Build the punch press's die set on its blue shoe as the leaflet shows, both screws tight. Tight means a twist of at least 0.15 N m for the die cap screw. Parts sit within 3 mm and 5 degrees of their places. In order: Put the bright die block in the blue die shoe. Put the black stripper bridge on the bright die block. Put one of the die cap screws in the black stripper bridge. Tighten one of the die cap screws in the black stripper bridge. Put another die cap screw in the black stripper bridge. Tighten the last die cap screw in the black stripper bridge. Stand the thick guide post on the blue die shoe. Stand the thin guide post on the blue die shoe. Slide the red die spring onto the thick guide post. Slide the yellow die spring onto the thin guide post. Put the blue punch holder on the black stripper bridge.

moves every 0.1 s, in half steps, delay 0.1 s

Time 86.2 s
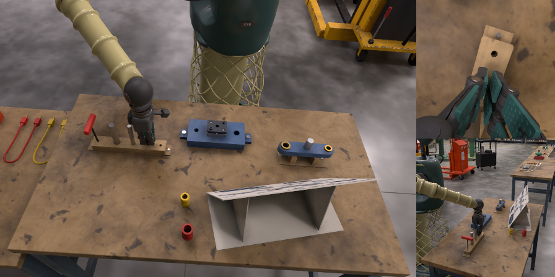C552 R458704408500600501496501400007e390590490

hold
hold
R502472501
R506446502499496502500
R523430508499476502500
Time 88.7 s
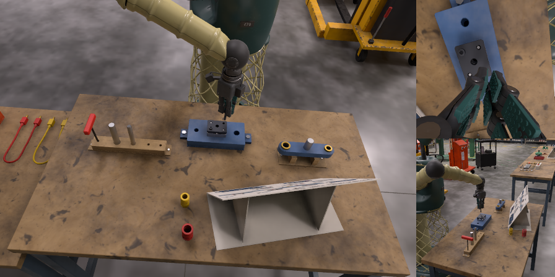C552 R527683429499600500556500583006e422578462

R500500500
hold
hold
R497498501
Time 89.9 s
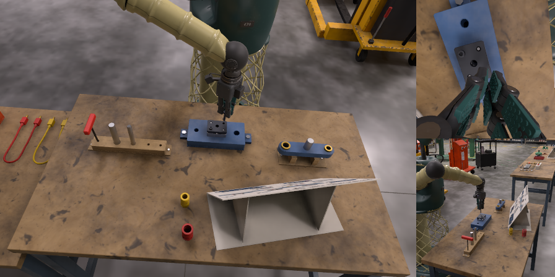C552 R527686429499600500556500583006e423579462

R501524498
R502528501500496500500
R501536503500492500500
R500536500500494500500
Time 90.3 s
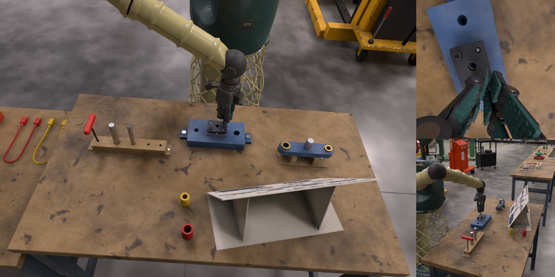C552 R527693429499600500553500585006e424582459

R500528500
R502514501500498500500
R502506501
hold
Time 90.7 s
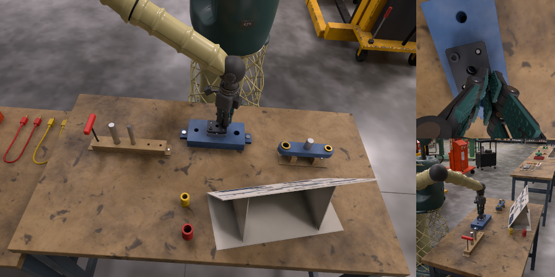C552 R527696428499600500552500585006e424584458

hold
R502506501500542500500
R502506501500584500500
R502506501500598500500
R502506501500600500500
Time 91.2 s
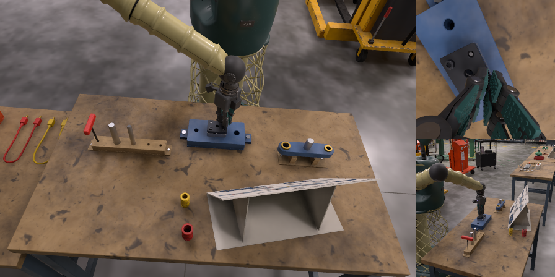C552 R527696428499600500582500558006e426581458

R502506501500600500500
R502506501500600500500
R502506501500600500500
R502506501500604500500
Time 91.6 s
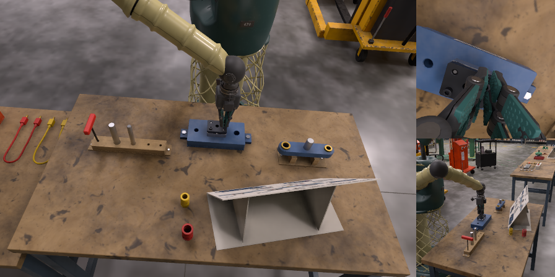C552 R527696428499600500599501485006e429577459

R502506501500604500500
R502506501500604500500
R502504501500606500500e531462504
R502504501500606500500
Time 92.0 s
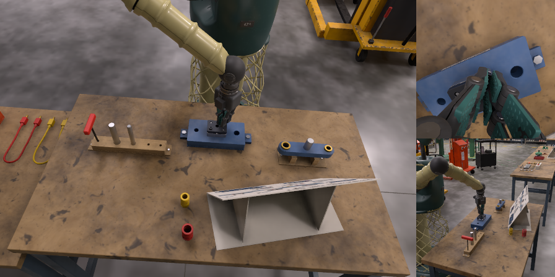C552 R527696428499600500559501419006e433570460

R503504499500604500500
R503504499500606500500
R503504499500606500500e539462507
R503504499500604500500
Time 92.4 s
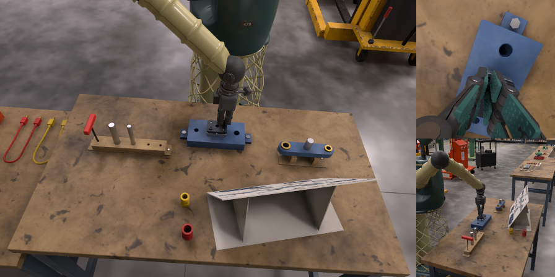C552 R527696429499600500483500401006e440562461

R503504499500604500500
R503504499500608500500
R503504499500610500500
R503504499500610500500
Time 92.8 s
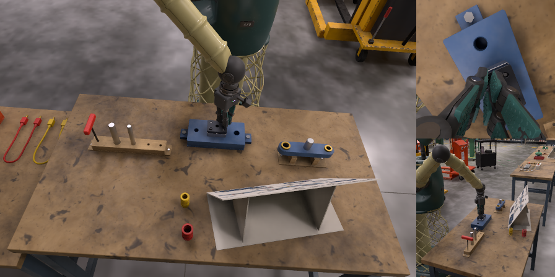C552 R527696429500600501417500444006e449554463

R503504499499608502500
R503504499499610502500e577450515
R503504499500612500500
R503504499500612500500
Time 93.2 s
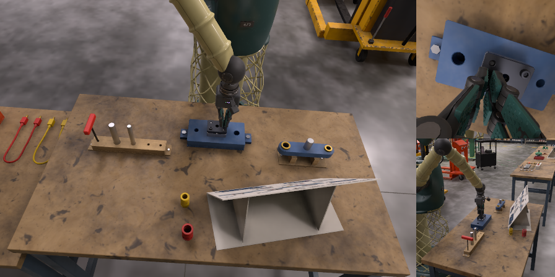C552 R527696429500600501403499524006e462544466

R503504499499610502500e592454517
R503504499499610502500
R503504499500610500500
R503504499500610500500e595470522
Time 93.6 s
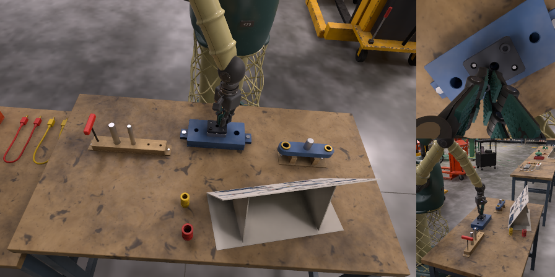C552 R527696429500600501453499588006e480536470

R503504499499604502513
R504502498499568502500
R502502497499526502500
hold
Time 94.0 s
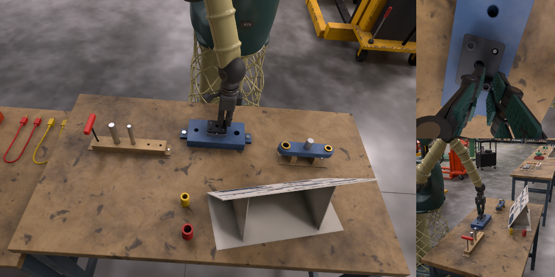C552 R527696428499600500512500599019e493532473

R499500502500500500500
R501498503
hold
hold
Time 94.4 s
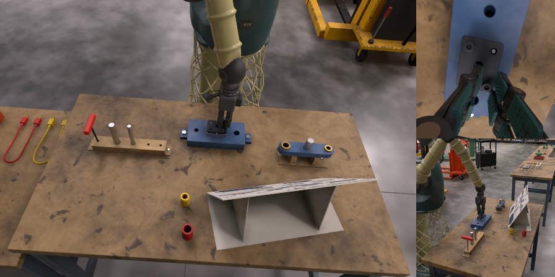C552 R527696428499600500513500599019e493532474

hold
R500500500
hold
R503502499
hold
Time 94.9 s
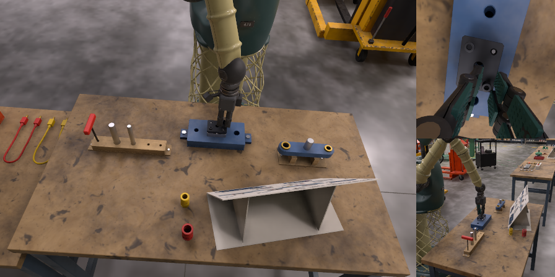C552 R527696428499600500513500599019e493532473

hold
hold
R502500501500454500500
R500500500500406500500
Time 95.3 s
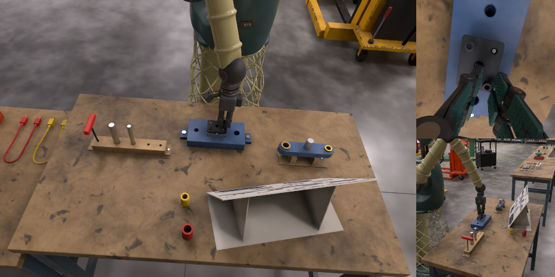C552 R527696428499600500499500600019e490533473

R498500499500392500500
R500500500500392500500
R502500501502392501500
R502500501502392501500e416540478
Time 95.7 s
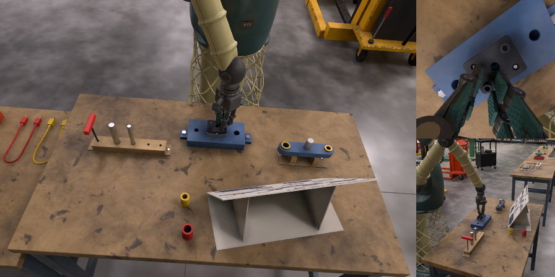C552 R527696428499600500425499566019e471540468

R499500502500392500500
R499500502500392500500
R500500500500394500500e432546484
R501500498501394498500
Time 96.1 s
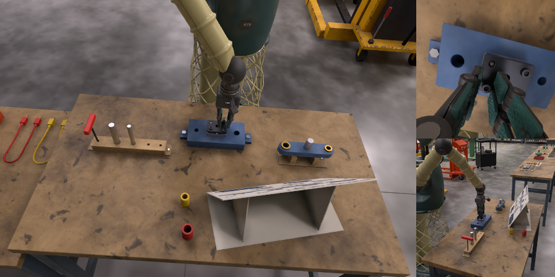C552 R527696428499600500401499489019e455550464

R502500501501390498500
R499502502500392500500e454542489
R500500500500394500500
R502500501500396500500
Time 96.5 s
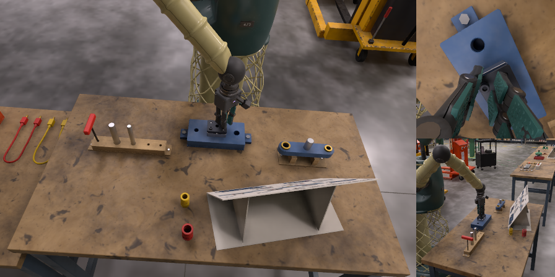C552 R527697428499600500441500419019e443560461

R502500501500396500500
R500500500500396500500
R500500500500398500500
R502500501500398500500
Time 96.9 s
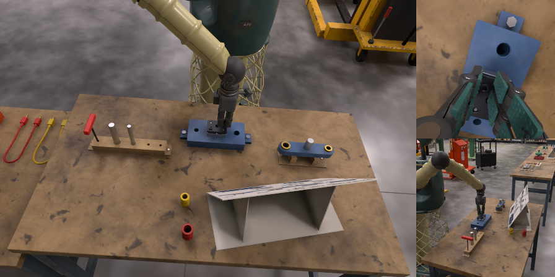C552 R527697428499600500517500401020e435568460

R502500501500396500500e483524496
R500502500500396500500
R502500501500396500500
R500500500500396500500
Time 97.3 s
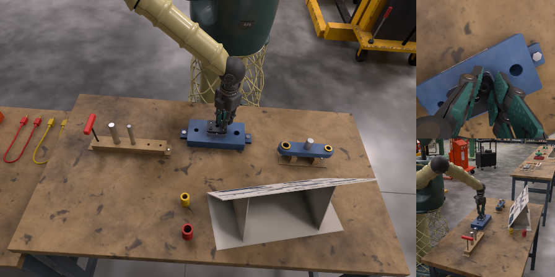C552 R527697428500600500583501444019e431574459

R502500501500398500500
R502500501499400502500
R502500501500400500500
R500500500500400500500
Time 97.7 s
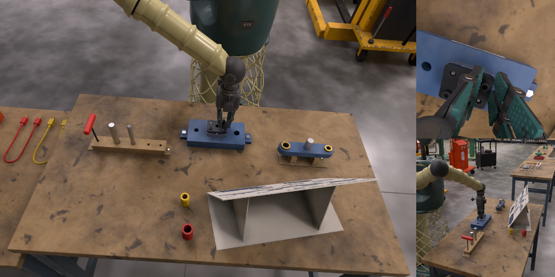C552 R527697428499600500598500518019e428579458

R500498500500402500500
R500500500500402500500
R502500501500404500500
R502500501500440500500
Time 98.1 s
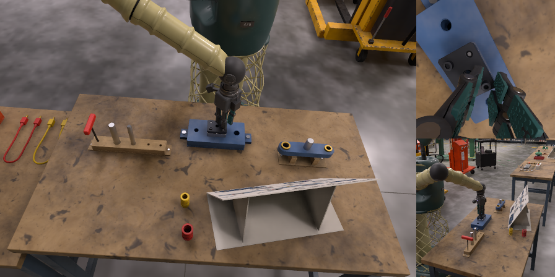C552 R527697428500600500560500580019e425583458

R500500500500480500500
hold
R502500501500500500480
hold
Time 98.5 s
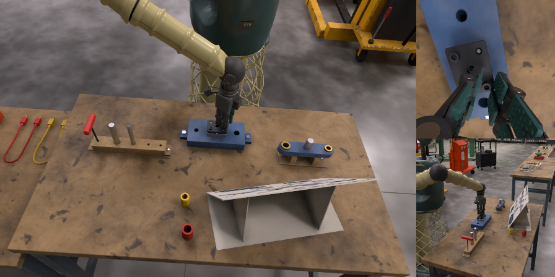C552 R527697428500600500552500585018e425584458

hold
hold
hold
hold
R503498499500542500500
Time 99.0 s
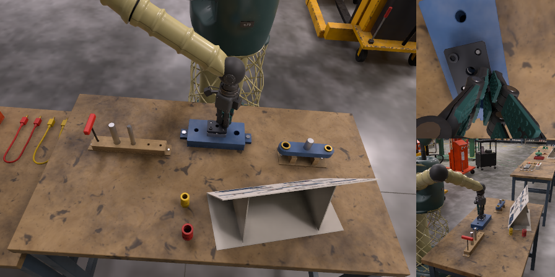C552 R527697428499600501552500585006e425584458

R503498499500584500500
R503498499499598502500
R503498499499600502500
R503498499500602500500
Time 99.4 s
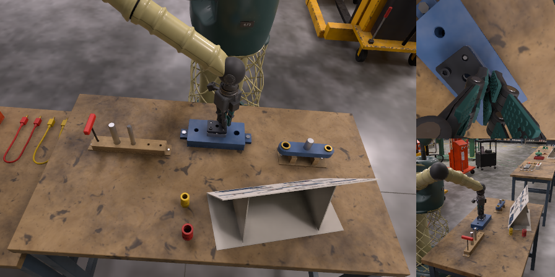C552 R527697428499600501591501542006e428580458

R503498499498600499500
R503498499498600499500
R503498499500604500500
R503498499500606500500
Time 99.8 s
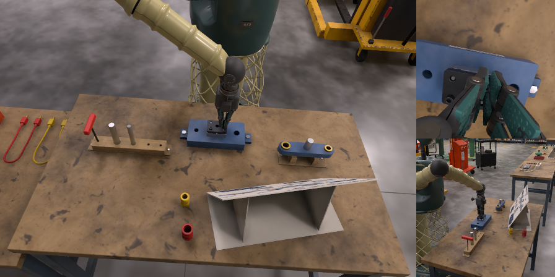C552 R527697428499600500594501467006e431575459

R503498499500606500500e532458507
R503498499500606500500
R504498498499604502500
R503498499497604501500
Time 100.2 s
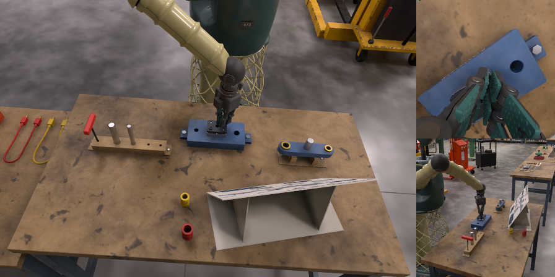C552 R527697428499600501542501409005e437567460

R503498499498606499500
R504498498500604500500e536460507
R504496498500604500500
R504496498497604501500
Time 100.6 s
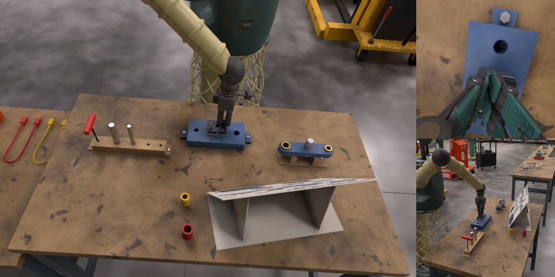C552 R527697429499600501464501407005e444559461

R504496498497606501500
R504498498498608499500
R504498498498608499500e562452515
R504498498499610502500
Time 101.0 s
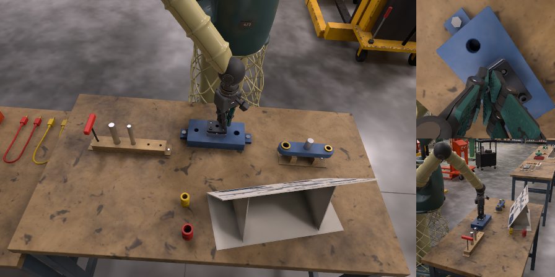C552 R527697429499600501408500462005e455550464

R504498498499612502500
R504498498497610501500
R504498498497608501500e585454523
R504498498498610499500
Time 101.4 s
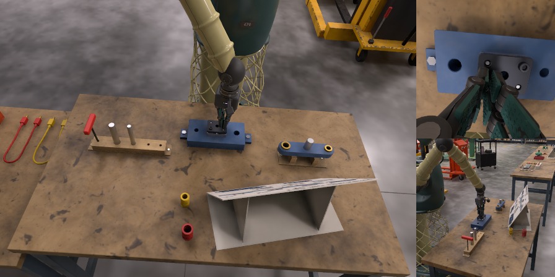C552 R527697429499600501410499544005e471540467

R504498498497608501500e592462525
R504498498499610502500
R504498498499610502500e590472524
R504498498497604501513
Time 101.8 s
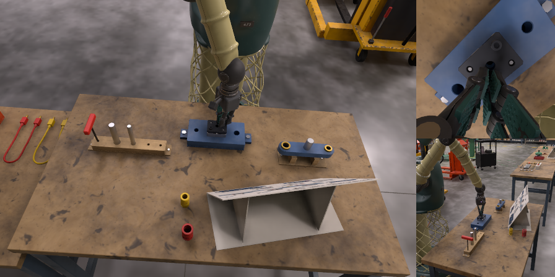C552 R527697429499600501473499596005e489534472

R504498498497566501500
R504496498499524502500
hold
R498500499500500500500
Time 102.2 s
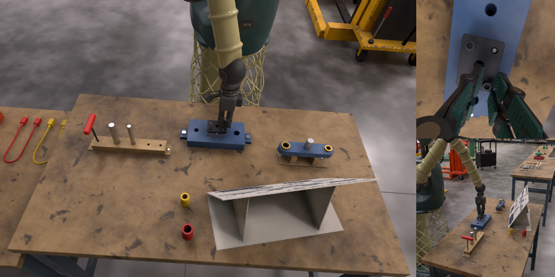C552 R527697428499600500513500599019e496532474

hold
R500500500
hold
hold
R499500502500454500500
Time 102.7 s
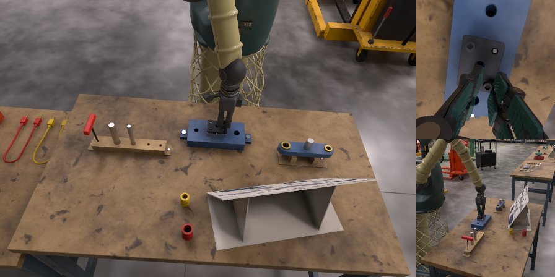C552 R527697428499600500513500599019e496532474

R499500502500408500500e437514482
R498500499500394500500
R502500501502390501500
R503500502502392501500e416532478
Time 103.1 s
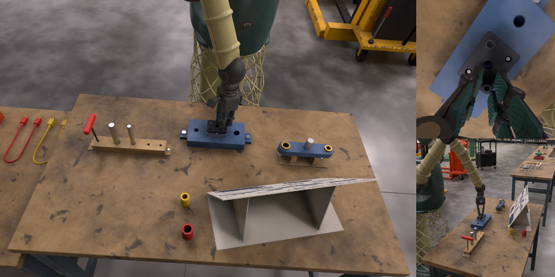C552 R527697428499600500449500586019e480536470

R503498499500392500500
R500500500500392500500e420540480
R499500502500392500500
R500500500500392500500
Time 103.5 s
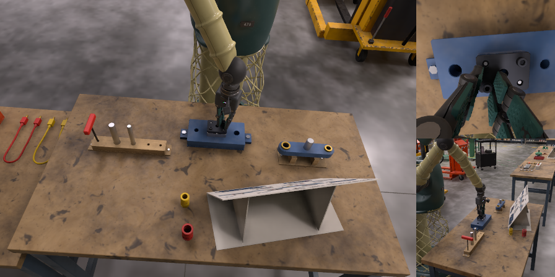C552 R527697428499600500402499519019e462545465

R500500500500392500500e432548484
R500500500502392501500
R502500501502392501500e447544486
R502502501501394498500
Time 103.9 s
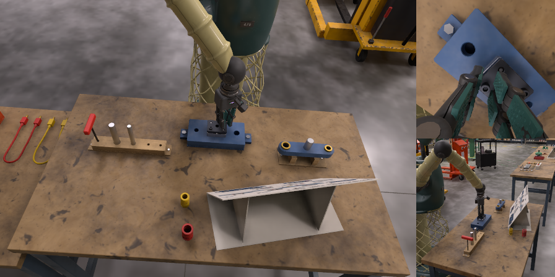C552 R527697428499600500420499440019e448555462

R502500501501396498500
R499500502500396500500
R500500500500396500500e470530495
R502500501500398500500
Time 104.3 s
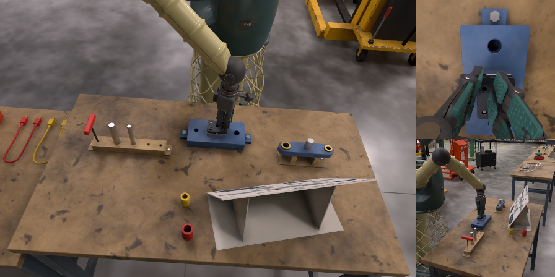C552 R527697428499600500488500401019e439564460

R502500501500396500500
R502500501500396500500
R500500500500398500500
R500500500500396500500
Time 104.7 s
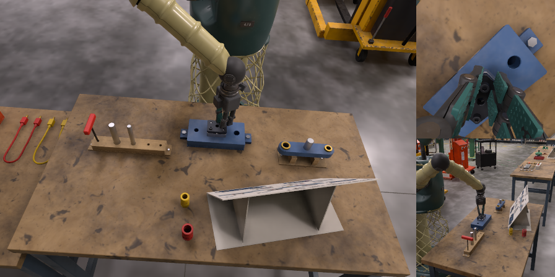C552 R527697428499600500562500422019e433571459

R502500501500396500500
R500500500500396500500
R500500500500396500500
R502500501500398500500
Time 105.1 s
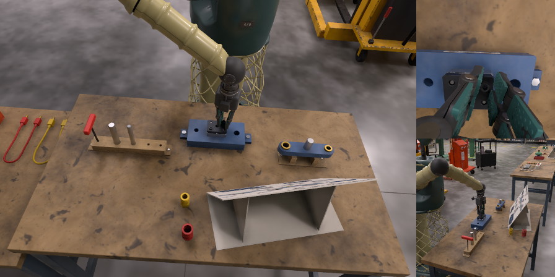C552 R527697428500600500600500490019e429577459

R502500501500400500500
R500500500499402502500
R500500500500402500500
R502500501500410500500
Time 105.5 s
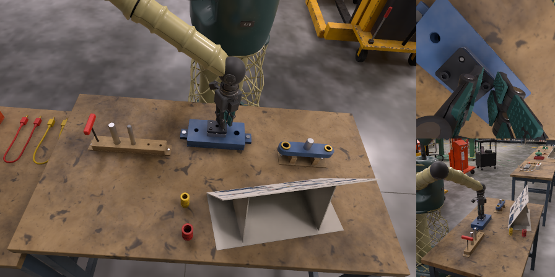C552 R527697428499600500578501563019e426582458

R502500501500444500500
hold
hold
R500498500500500500481
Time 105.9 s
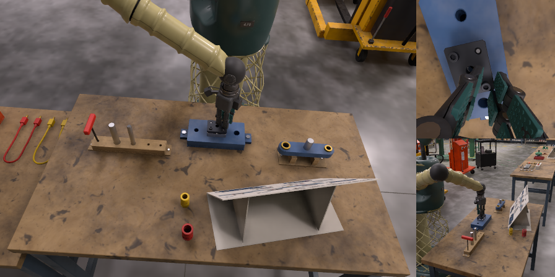C552 R527697428499600500552500585019e426583458

hold
hold
hold
hold
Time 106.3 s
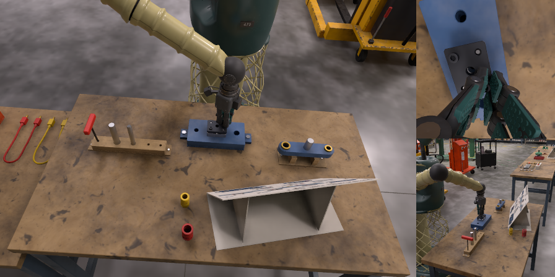C552 R527697428499600501552500585006e425583458

hold
R503500499500542500500
R503500499500584500500
R503500499500600500500
